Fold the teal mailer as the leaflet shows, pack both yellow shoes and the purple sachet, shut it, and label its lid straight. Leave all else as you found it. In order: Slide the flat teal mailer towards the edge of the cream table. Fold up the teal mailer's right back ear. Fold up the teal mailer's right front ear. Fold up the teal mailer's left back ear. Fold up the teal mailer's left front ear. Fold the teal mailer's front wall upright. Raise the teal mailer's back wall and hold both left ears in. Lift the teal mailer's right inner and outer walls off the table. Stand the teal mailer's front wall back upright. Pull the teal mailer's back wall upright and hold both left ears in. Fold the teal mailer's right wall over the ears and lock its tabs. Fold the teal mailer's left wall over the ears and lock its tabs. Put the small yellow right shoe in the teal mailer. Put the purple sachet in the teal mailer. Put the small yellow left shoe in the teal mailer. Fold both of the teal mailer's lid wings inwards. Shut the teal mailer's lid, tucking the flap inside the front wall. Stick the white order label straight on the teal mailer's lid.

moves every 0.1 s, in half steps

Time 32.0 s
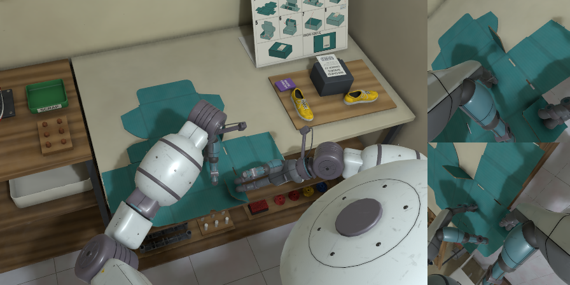C553 R536771419404508474498593536119t521486652i530628654m506630655e695723381 L512787438510589456522455413119t521514652i530370654m506370654e450757348

R468528491
R481518497i500503499
hold
hold
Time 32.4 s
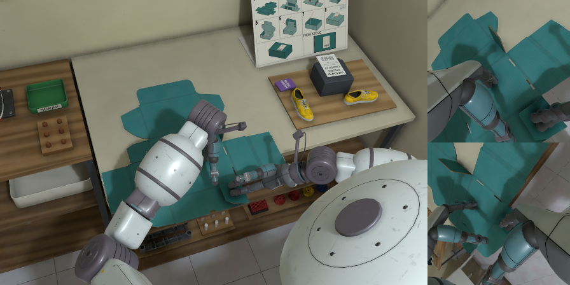C553 R533773418404508474498593536119t521486652i530627654m506630654e692726383 L512787438510589456522455413119t521514652i530370654m506370654e450757348

hold
Lm500485498
R500504504
R498506505
R498506505m500501500
R498504505
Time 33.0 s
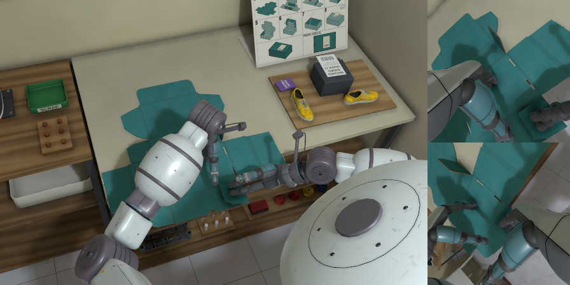C553 R533774418404508474498593536119t521486652i530628654m506629655e691727383 L512787438510589456522455413119t521514652i530370654m506370654e450757348

Rm500502500
hold
R502502506
R532492515
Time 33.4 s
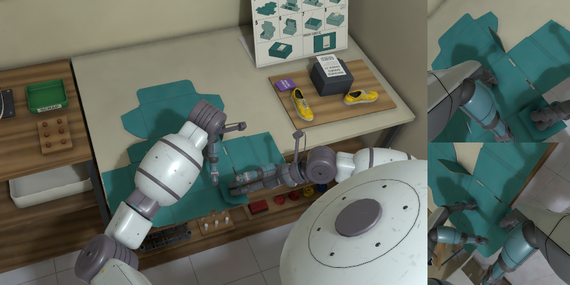C553 R534774418404508474498593536119t521486652i530628654m506630655e692726383 L512787438510589456522455413119t521514652i530370654m506370654e450757348

R564482526m501502499 L498522501
R579474531502496499500 L498516501
R574468529505492496500m500501500 L496506501m499484498
R548456522514480488500m500499500 L487486505491498495500m499484498
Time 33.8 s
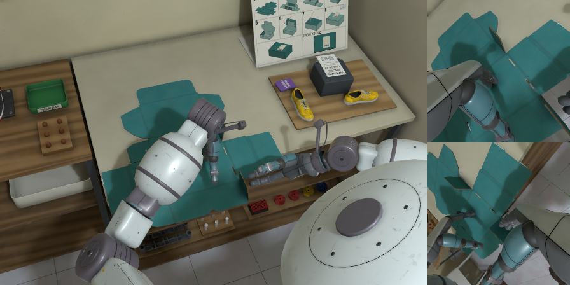C553 R548768423404510472499593537119t521486652i530628654m506632654e701715378 L512786438511589455522454414119t521514652i530370654m506368655e450757349

R516442513526464479500 L474464510493494492500e479470513
R487436505536452473500m500499500 L445454513493482483500m500500499e455460501
R469438497543444468500 L413454515493466473500m500511501e436462480
R450454488546442464500 L389466514490452465500m501513502e431472461
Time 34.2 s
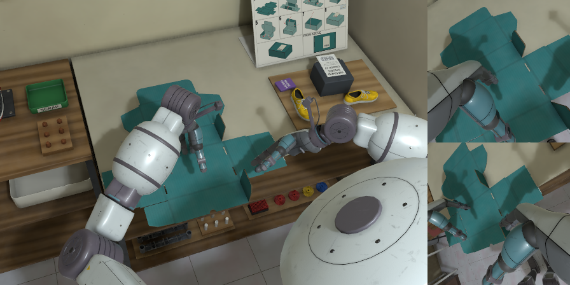C553 R548756423426541447499578562119t521486652i530628654m506631654e696712385 L499776441532583455530446421119t521514652i530370654m505363654e442750348

R436472485546442464500 L375470515491446461500e440488451
R422494482546442464500e384518598 L369472516492444458500m500504501
R412510479546440464500e367518598 L369476516492444458500m500502500
R409520476544444465500e360514590 L370478515491442461500
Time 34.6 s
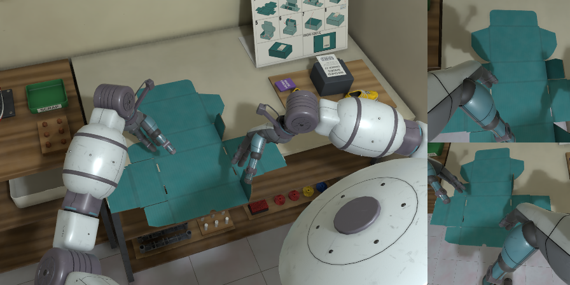C553 R534757419466575443485555582119t521486652i530628654m506631654e673716405 L473769446571564472540430441119t521514652i530370654m506369655e431749338

R412530475541448467500e363508576 L374482514491442461500
R424542472536454473500 L388496510492442458500
R436550469532460477500 L403508511492440458500
R450566466527468481500 L423528507489438457500
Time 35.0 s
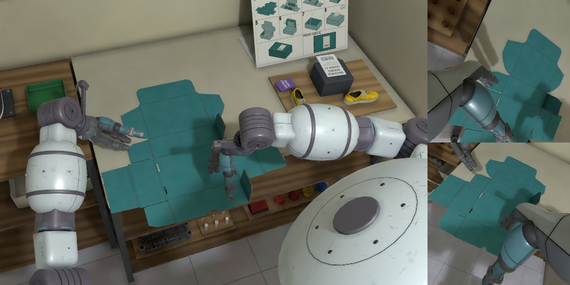C553 R520767414499591459466538586119t521486652i530628654m506631654e647719418 L450768450593537505536414464119t521514652i530370654m506370655e427753328

R458574465522474485500 L438536507489438457500
R464582463518476486500e435528509 L459546506491444461500
R466578464517480489500e440526507 L477546503494452468500
R478550477510488494500 L494532500496470480500
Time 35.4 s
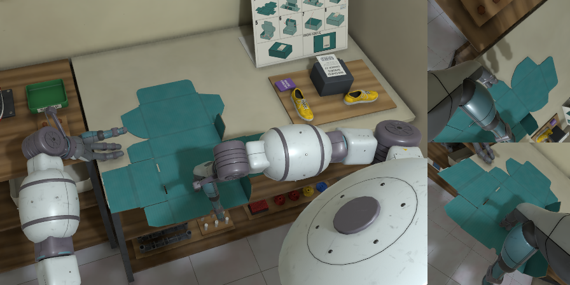C553 R513784407514595472456531584119t521486652i530628654m506630654e632725420 L442776452591513540522404482119t521514652i530370654m506370655e432764318

R492520490 L500514500
L503498501
hold
hold
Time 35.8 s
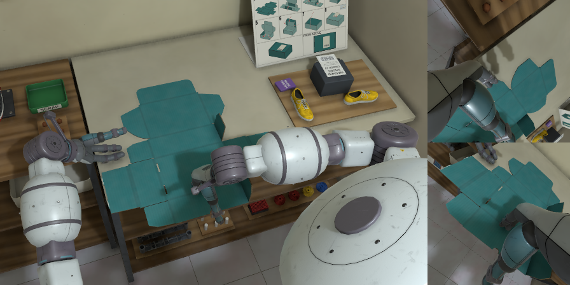C553 R513785407514595473456531584119t521486652i530628654m506630654e631726420 L443776453590512542521404482119t521514652i530370654m506370655e433766317

hold
R499498498
L500502500
R499498498
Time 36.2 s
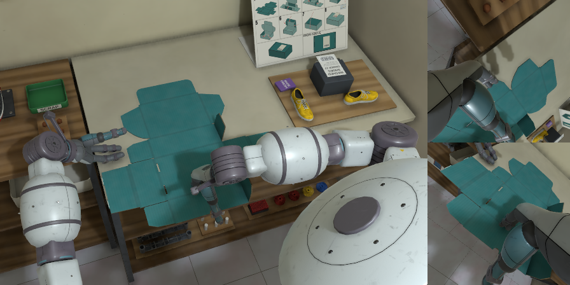C553 R513784406514595473456531584119t521486652i530628654m506630654e631726420 L442776453590512542521404482119t521514652i530370654m506370655e433766317

hold
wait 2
Rt500497499i500506498m500501500
Rt500488495i500517492m500508496
Rt500479488i500523486m500516489
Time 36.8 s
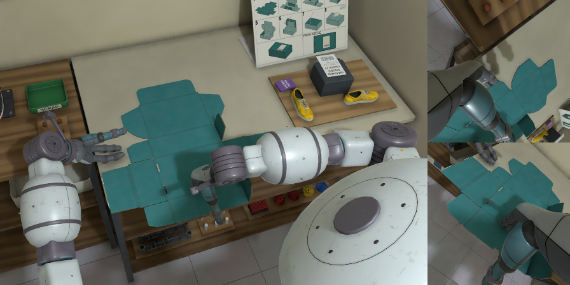C553 R512784406514595473456531584119t521485651i530631653m506631654e630726420 L442776453590512542521404482119t521514652i530370654m506370655e433766317

Rt499476483i500525480m500526481
Rt502481484i500517484m500518485
Rt500489489i500510488m500511489
Rt498495495i500504495m500506494
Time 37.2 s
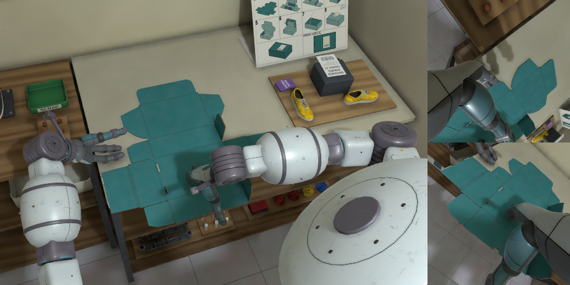C553 R512784406514595473456531584119t522457632i530658633m506656635e630726420 L442776453590512542521404482119t521514652i530370654m506370655e433766317

Rt499499498
R500502500t500500499
R499516498 L499500498
R497532497
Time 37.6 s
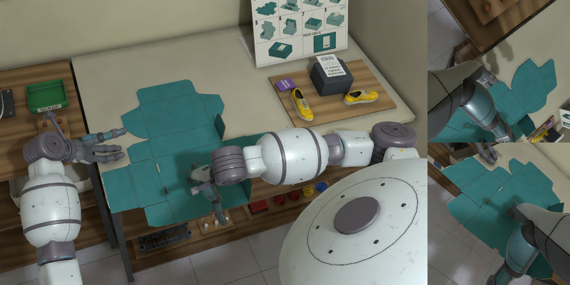C553 R512785406514595473456531584119t521456630i530660630m506660631e630726420 L442776452590512542521404482119t521514652i530370654m506370655e433766317

R497534497 L499500496
R497524499 L500500496
R501518497
R503516497 L501500497
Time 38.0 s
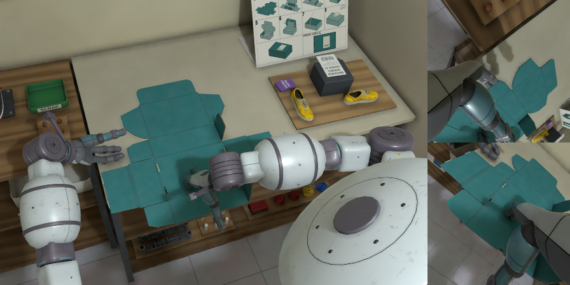C553 R512791406514595473456531584119t521456630i530660630m506660631e630729419 L442776452590512542521404482119t521514652i530370654m506370655e433766316

R503518497 L499500496
R501520497 L499502496
R501516497
Rm499498502
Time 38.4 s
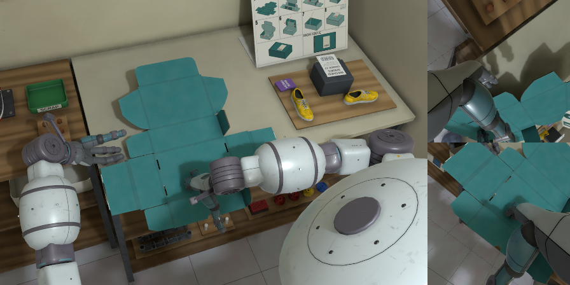C553 R512794405514596474455530584119t521456630i530660630m506661630e630731418 L442777451590512542521404482119t521514652i530370654m506370655e432766315

hold
hold
hold
Rm500499501
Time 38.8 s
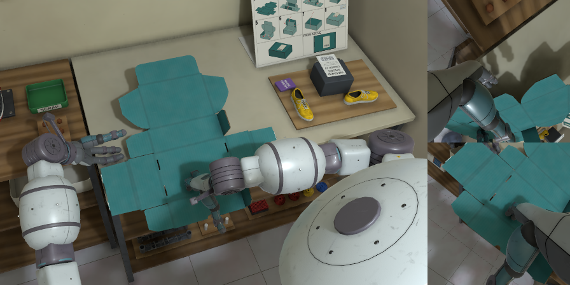C553 R512794405514596474455530584119t521456630i530660630m506660631e630731418 L442776451590512542521404482119t521514652i530370654m506370655e432766315

hold
L501500502
hold
hold
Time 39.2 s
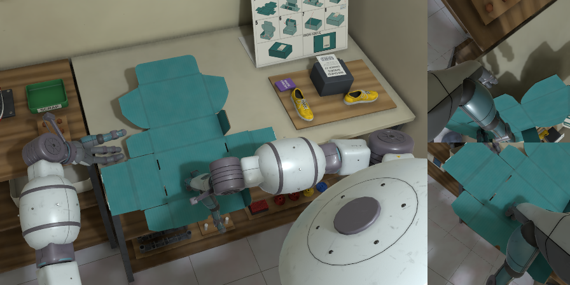C553 R512794405514596474455530584119t521456630i530660630m506660631e630731418 L442776451590512542521404482119t521514652i530370654m506370655e432766315

L500500500
hold
L510500503
L532500511
L552500518
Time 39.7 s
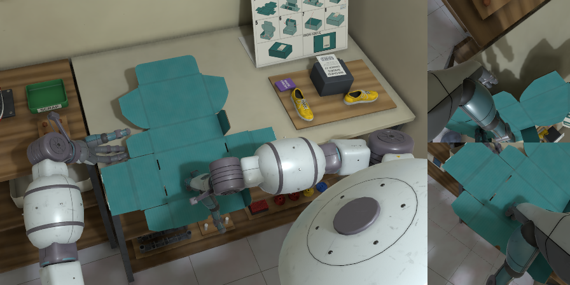C553 R512794405514596474455530584119t521456630i530660630m506660631e630731418 L447776452590512541521404482119t521514652i530370654m506370655e434767316

L558500522
R501496502 L549500519
R501480502497500497500e497484508 L528500510
R497464508494502496500e492474512
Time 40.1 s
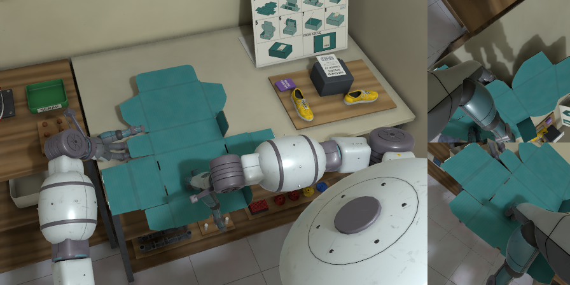C553 R512791406515595473456531584119t521456630i530660630m506659632e630730418 L455776456590512542521404483119t521514652i530370653m506370655e437769318

R491458521492502497500m500501500
R484462541490502496500m500501499
R475468568484504493500
R471472583484504491500
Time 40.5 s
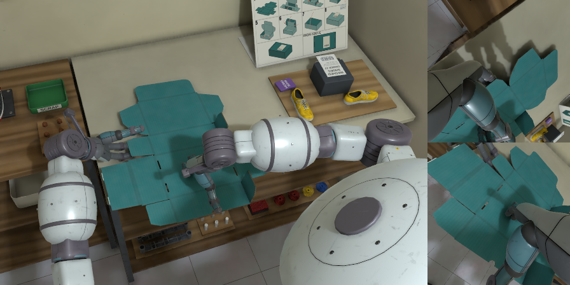C553 R508783416518591464459540582119t521456630i530660630m506660631e626725421 L455776455590512542521404482119t521514652i530370653m506370655e437769318

R473486578484504491500e458478514
R480506558489502494500e467488509
R490524530495502498500e483504500
R500536506497500499500
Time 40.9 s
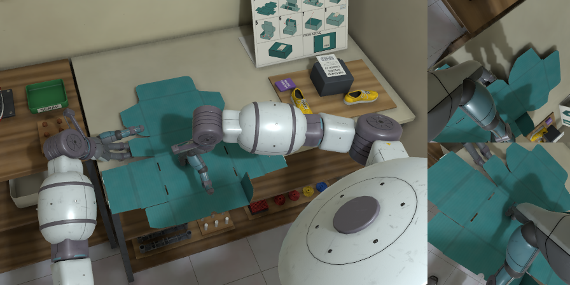C553 R505785426521587456462549579119t521456630i530660630m506660631e619722423 L455776456590512542521404482119t521514652i530369653m506370655e437769318

R505538491500500500500
R506532487 L505494502i500502501
R506528487m500501502 L518482508
R505524491 L532472515
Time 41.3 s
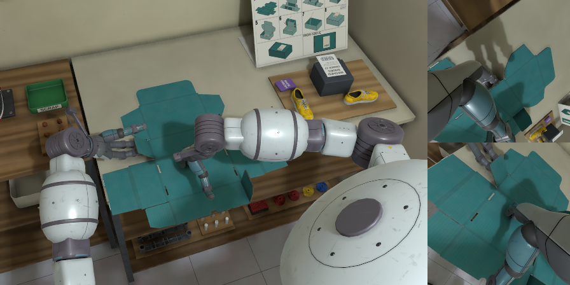C553 R505788425519590461461544581119t521456630i530660630m505661629e620725422 L458773456590512542521404482119t521514652i530370654m506370655e438768319

L544474519
Rm500500504 L552482522
R505520496i500499501 L556494523
Rm501500505 L554506522
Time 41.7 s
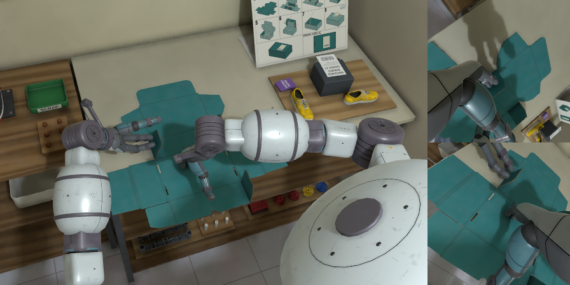C553 R505788425519591462461542582119t521456630i530660630m505661630e621725422 L467770460590513542522404482119t521514652i530373654m506368654e441769323

Rm501499504 L549516519i500498499
Rm501499504 L540524519m500501500
L530530516m500501500
L522526511
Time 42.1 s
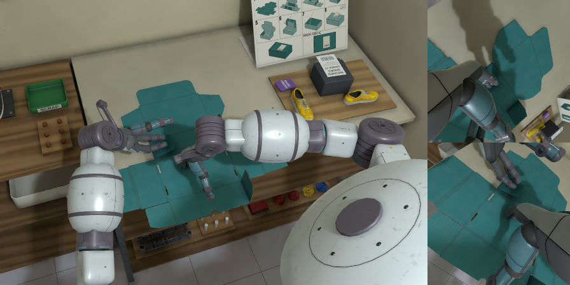C553 R505788425518591462461542582119t521456630i530659631m506661631e621725422 L477774463590512541521404482119t521514652i530375655m506370654e446771325

L509516507
L487502499
L450484483m500499500
Rm500499504 L424474466
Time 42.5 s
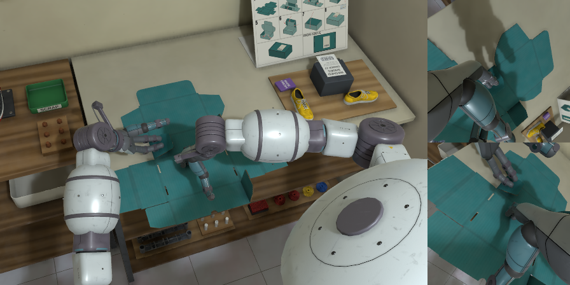C553 R505788425518591462461542582119t521456630i530659631m506661631e621725422 L474774462590512542521404482119t521514652i530375655m506371655e445771324

L423474453
L437480439502502499500
L459488419504502500500e464508422
L478498401504502500500
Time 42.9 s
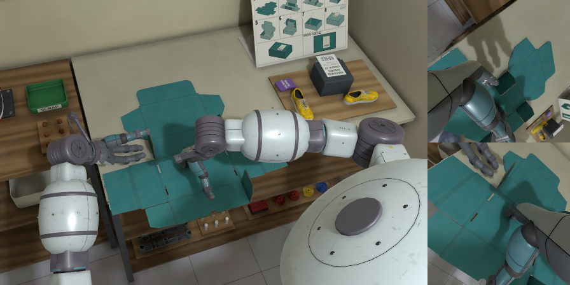C553 R505788425518591462461542582119t521456630i530659631m506660632e621725422 L460770448590512542522404481119t521514652i530375655m506370655e436771311

L493504386506502500500
L502508376506502498500
L507510372506502498500
L507510372506502500500
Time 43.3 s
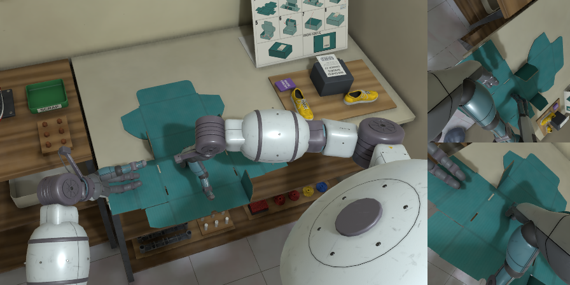C553 R505787425518591462461542582119t521456630i530659631m506661632e621725422 L460770418590511542522405476119t521514652i530375655m506370655e434776284

Rm501499503 L505512373506502500500
L504518380506502498500
L506530401506504498500e525506391
L506548433
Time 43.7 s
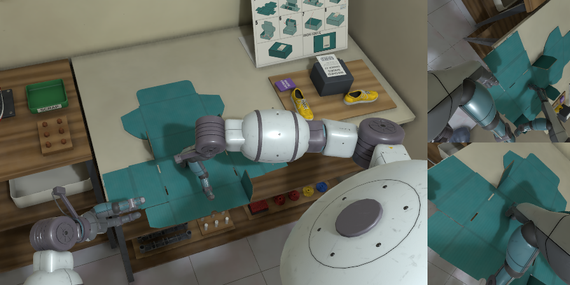C553 R505787425518591462461542582119t521456630i530659631m506661631e621725422 L461775394590509542522407472119t521514652i530375655m506370655e436777256

Rm501499503 L507568469
L514572497
L534552515
L552524522500500500500
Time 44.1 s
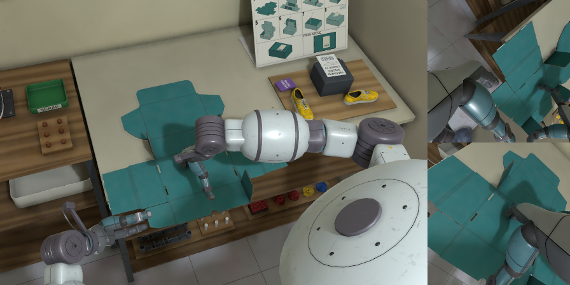C553 R505788425518591462461542582119t521456630i530659631m506661632e621725422 L467787393591508541521406471119t521514652i530375655m506370655e442780251

L557500525
Rm500499502 L551484520i500495498
L534466515i500494498
L519454510i500493498
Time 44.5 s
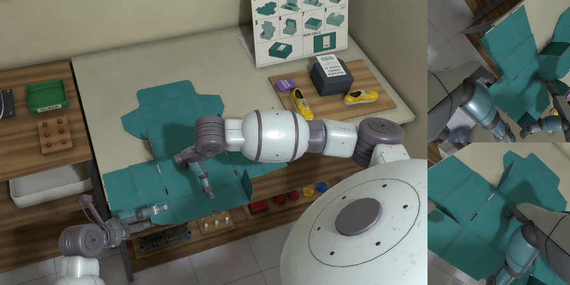C553 R505788425518591462461542582119t521456630i530659631m506660631e621725422 L476781396591508542522407472119t521514652i529373654m506370655e444782254

L512450508i501493498
L516454509e496502521
L531460513
L544470519i501501500
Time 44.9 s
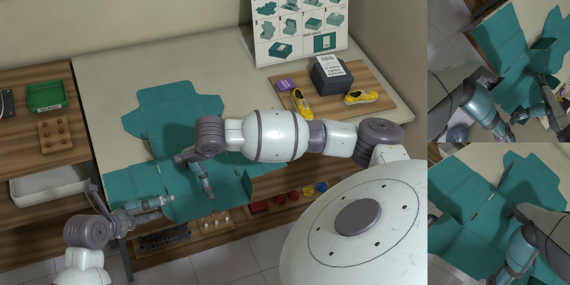C553 R505788425518591462461542582119t521456630i530659631m506660631e621725422 L482772398591509542522407472119t521514652i530368653m506369654e443782259

L554486522i500501500
L557498525i500501500
L556510523
Rm500499504 L549520519i500497499
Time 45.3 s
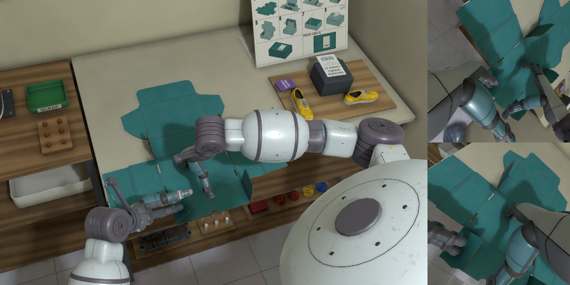C553 R505788425518591462461542582119t521456630i530659631m506660631e621725422 L494772402591509541522407472119t521514652i530375655m506370654e447785265

L537526517
L525526514
L512516508
Lm499500500
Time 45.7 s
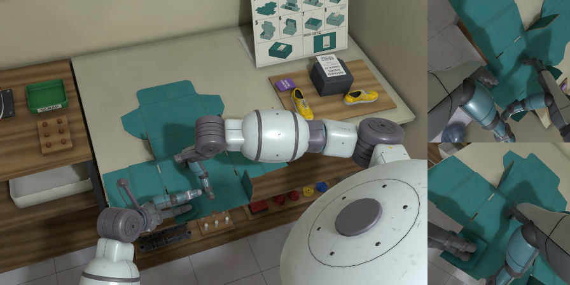C553 R505788425518591462461542582119t521456630i530659631m506661631e621725422 L499775404591508541522407471119t521514652i530373654m506370655e451787267

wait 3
Lm500499500
L497504503
Rm501498503
Lm500498499
hold
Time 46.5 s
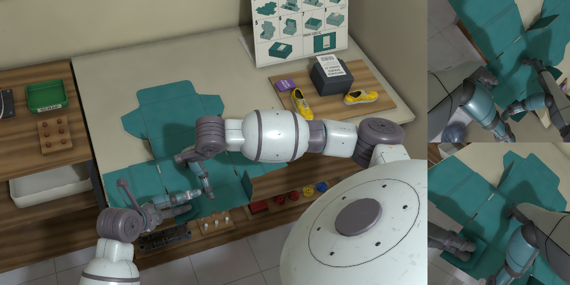C553 R505788425518591462461542582119t521456630i530659631m506660631e621725422 L498776404591508541522407472119t521514652i530373654m506371655e451787266

Lm500497499
hold
L484500491504500499500
L454494467509500501500
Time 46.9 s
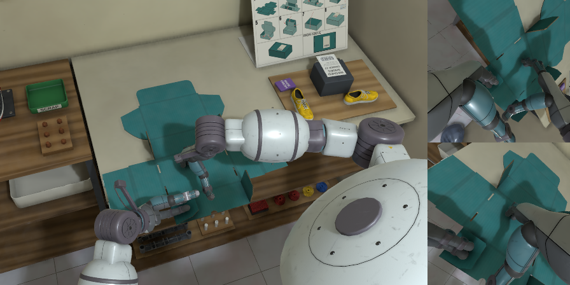C553 R505788425518591462461542582119t521456630i530659631m506660631e621725422 L496775402591507542521407470119t521514652i530373654m506370654e450787265

L431490446514500503500
L425490442516500502500e489478414
Rm500499504 L438506447515502500500m500500501e502484424
L463532461511502500500m500501500e515492436
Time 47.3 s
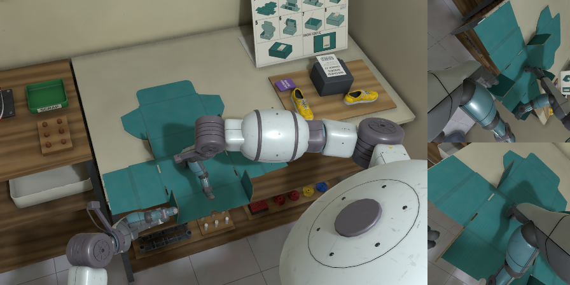C553 R505788425518591462461542582119t521456630i530659631m506661631e621725422 L482775390591505542523411460119t521514652i530373654m506368654e448783248

L487558473m500501500e526500451
L503572480m500501500
Rm500499503 L519570488
L538548502
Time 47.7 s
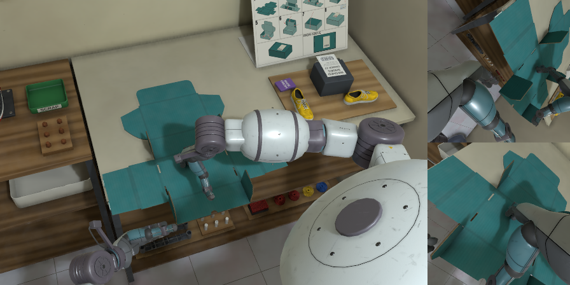C553 R505787425518591462461542582119t521456630i530659631m506661632e621725422 L484788386591503541522412458119t521514652i530373654m506369654e454783239

L551524514
L560510521
L552494522500498500500
L531472518
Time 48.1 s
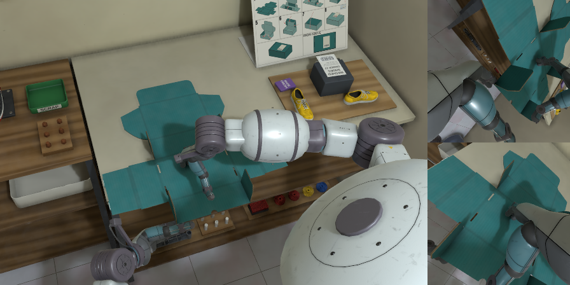C553 R505787425518591462461542582119t521456630i530659631m506661632e621725422 L495788390591503542523412458119t521514652i530372654m506370654e459787242

L510458515501494497500
L498452518502492495500i500498499
L495452526502490495500i501499500
Rm501499502 L490456534504490494500
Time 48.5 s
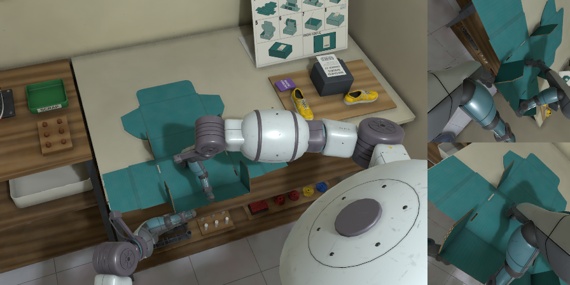C553 R505787425518591462461542582119t521456630i530659631m506661632e621725422 L495778394588500548523411459119t521514652i528370653m506370654e460788246

L487464542504490494500i503499500e514516535
L483476550505488496500
Rm500498503 L485486545505490496500i504499500
L491496527
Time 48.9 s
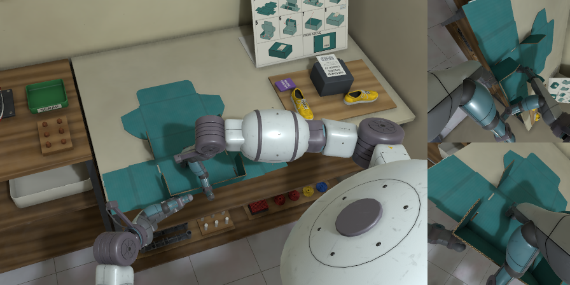C553 R505788425518591462461542582119t521456630i530659631m506661631e621725422 L493774402584496554522411459119t521514652i528372654m506370654e463791253

Li505498499
Li505497499
Rm500497504
Li505498500
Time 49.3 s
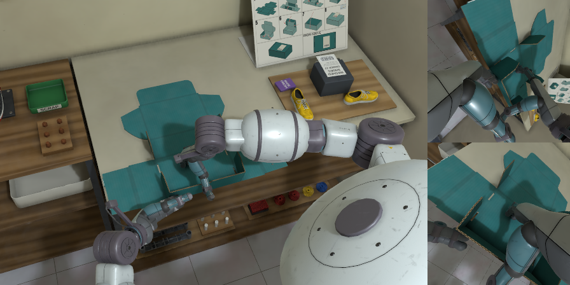C553 R505788425518591462461542582119t521456630i530659631m506661631e621725422 L492773402584496554522411459119t521514652i529371653m506370654e463791254

L496502506
Li504498499
Rt498500501 Li504497499
Rt490510510
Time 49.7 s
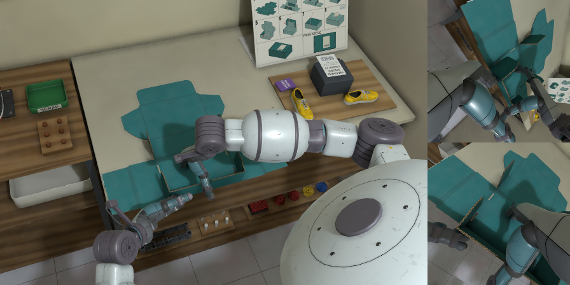C553 R505788425518591462461542582119t521456630i530659631m506661631e621725422 L493774402584496554522411459119t521514652i530372654m506370654e463791254

Rt491521515
Rt490519513 Li504495498
Rt490522510
Rt493535510
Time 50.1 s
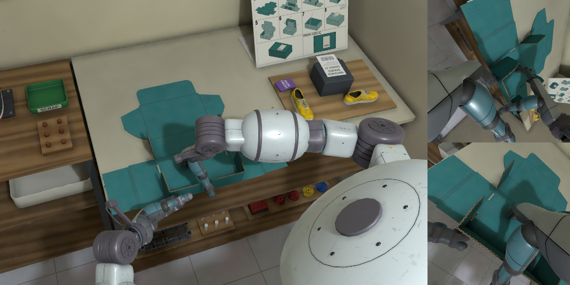C553 R505788425518591462461542582119t508478647i530659631m506661631e621725422 L493774402584496554522411459119t521514652i530372654m506370654e463791254

Rt497539508 Li504494498
Rt502539506
Rt502540502 Li503494498
Rt504532500 Li499498499
